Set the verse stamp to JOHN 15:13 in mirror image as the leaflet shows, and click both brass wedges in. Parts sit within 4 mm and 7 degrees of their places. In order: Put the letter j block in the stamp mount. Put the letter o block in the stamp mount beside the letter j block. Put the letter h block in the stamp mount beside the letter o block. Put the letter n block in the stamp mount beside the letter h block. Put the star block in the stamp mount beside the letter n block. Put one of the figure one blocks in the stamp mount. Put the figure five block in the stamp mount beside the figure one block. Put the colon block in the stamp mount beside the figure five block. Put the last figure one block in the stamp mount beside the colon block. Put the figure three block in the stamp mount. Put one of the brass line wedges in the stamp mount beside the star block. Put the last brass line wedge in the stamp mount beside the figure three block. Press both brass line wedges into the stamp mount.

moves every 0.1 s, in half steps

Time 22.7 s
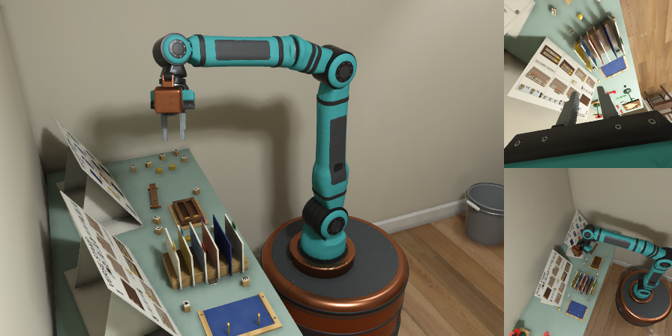C530 R445647542503590457600501509034

R412622596522408505500
R424638583523408508500
R438652569522410511500
R451662553519414511500
R464670541519422511500
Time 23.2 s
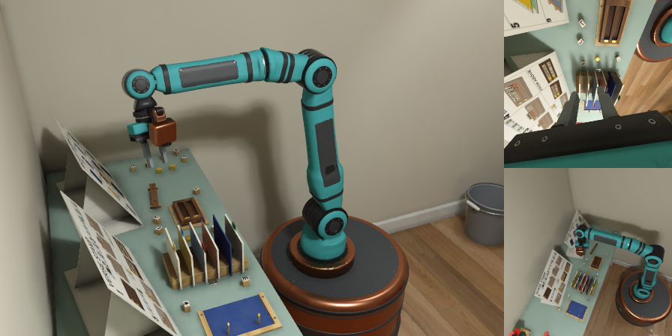C530 R431676557519595477575501566034

R474676530514432511500
R482678522512444511500
R489678515508460509500
R494666509505472506500
R498640504
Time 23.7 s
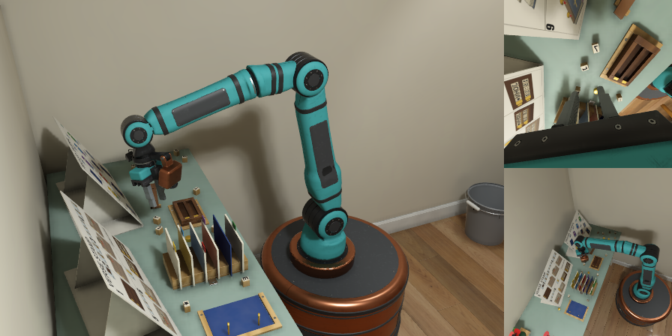C530 R427712561519598489550500587034

R499606503501492502500
R501568502
R503540501501498502500
R503518501
R503506501
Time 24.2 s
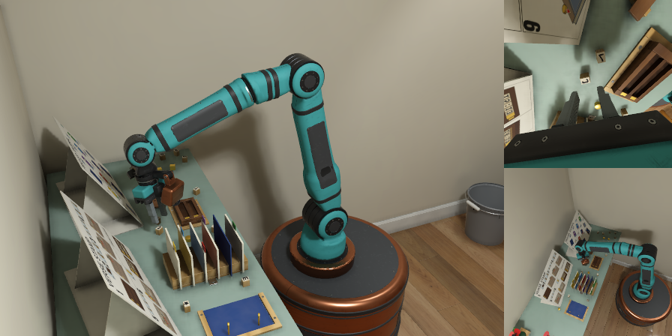C530 R427724561518598490547500588034

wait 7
R502498499
hold
hold
hold
R500504500
R499512498500498500500
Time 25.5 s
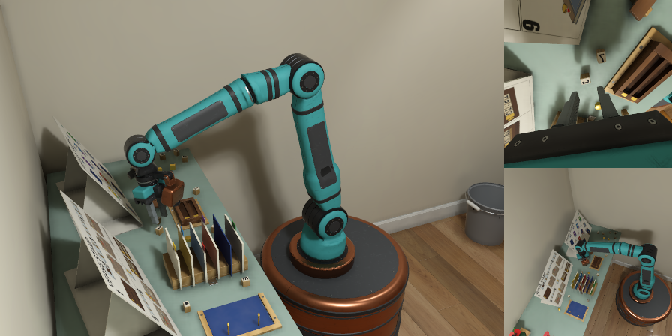C530 R427725561518598490547500588034

R499526498500496500500
R499536498
R499538498
R500534500
R500524500
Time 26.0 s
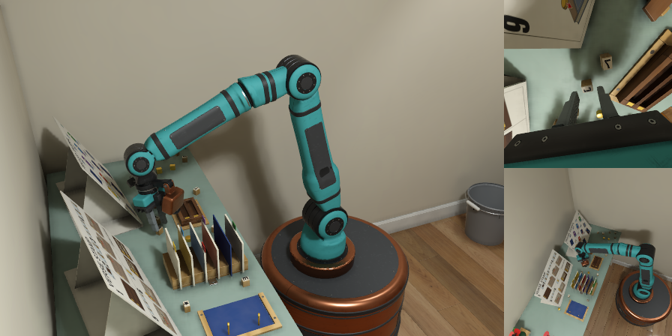C530 R427732560518598491546500589034

R503516501
R503508501
hold
hold
hold
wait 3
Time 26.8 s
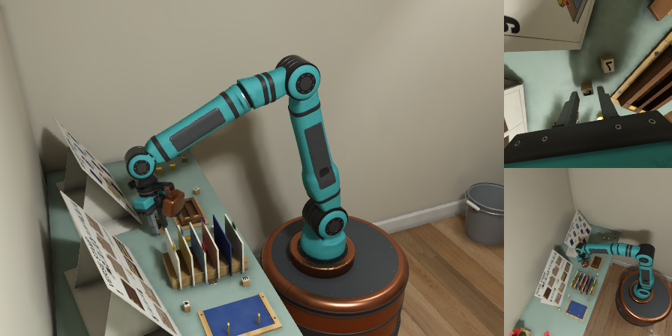C530 R427734560518598491546500589034

R500498500500500500466
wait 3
R503498501
hold
hold
R503482501
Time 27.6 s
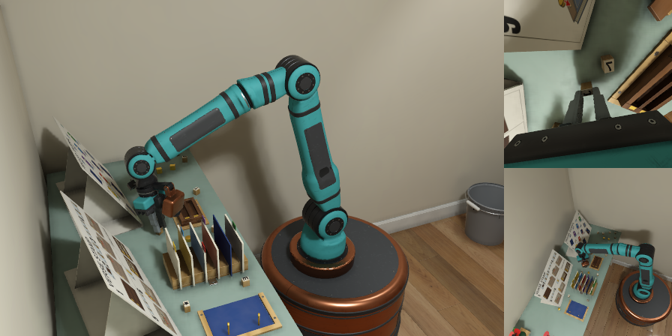C530 R427734560518598491546500589019

R502464504500502500500
R509430518500516500500
R520406542500536500500
R537402580500560500500
R553418616500578500500
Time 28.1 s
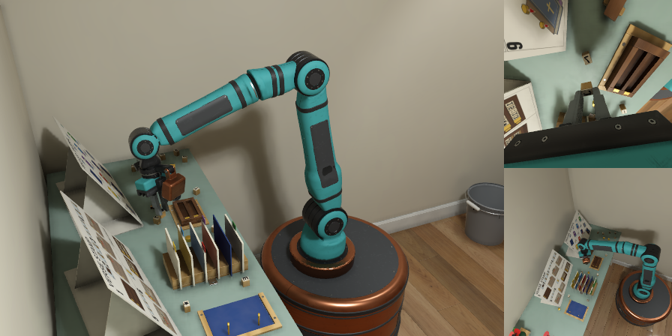C530 R430719568516598487563500577019

R561450639500590500500
R563480641500590500500
R547514606500570500500
R531540564500542500500
R512548526
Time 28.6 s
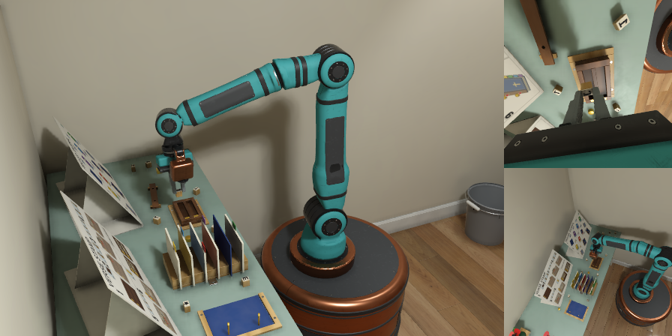C530 R439719590508598480593500538019

R505540509502506501500
hold
R504508501
hold
hold
hold
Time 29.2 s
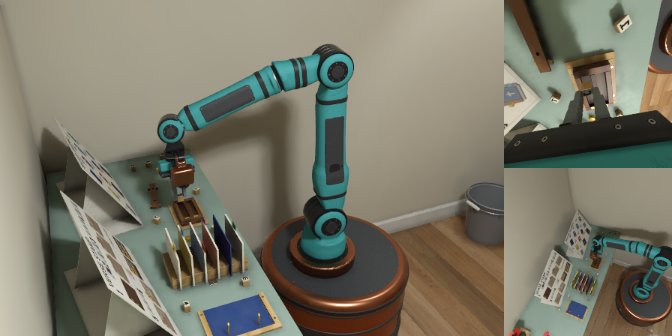C530 R440723590507598481593500537019

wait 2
R500504500
R502510501503500499500
R501514503
R501514503
R501512503
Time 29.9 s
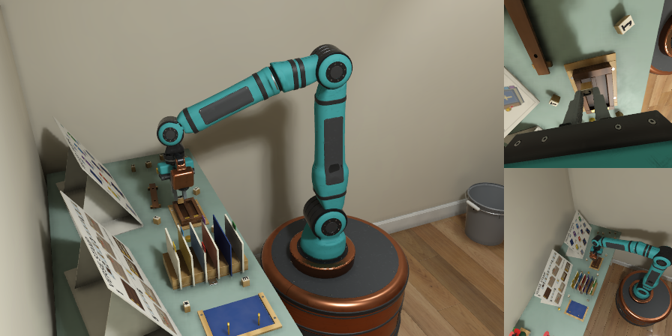C530 R440725591508598482593499537019

R501510503
R499508502
R500506500
R500508500
R500510500
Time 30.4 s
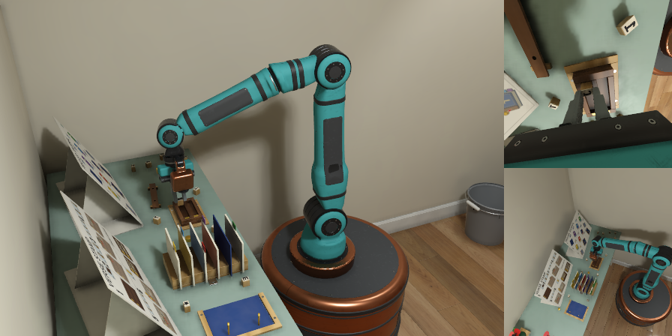C530 R439728591508598482593499537019

R501512503
R500510504
hold
R501502503
hold
hold
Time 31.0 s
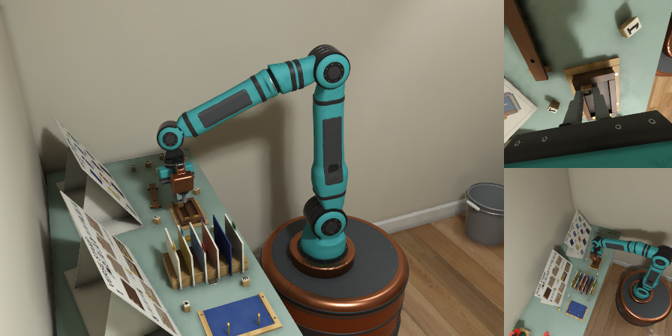C530 R439730591508598482593499537019

hold
R502498501500500500510
R502498501500500500507
hold
hold
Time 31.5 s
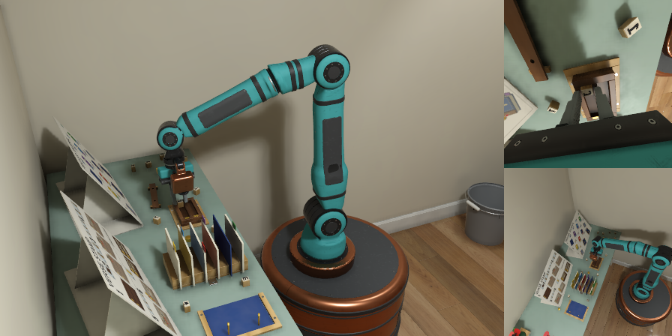C530 R439730591508598482593499537026

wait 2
R500488500
R502474501499502502500
R500450506497506501500
R497430518496516500508
R485426552490546498500
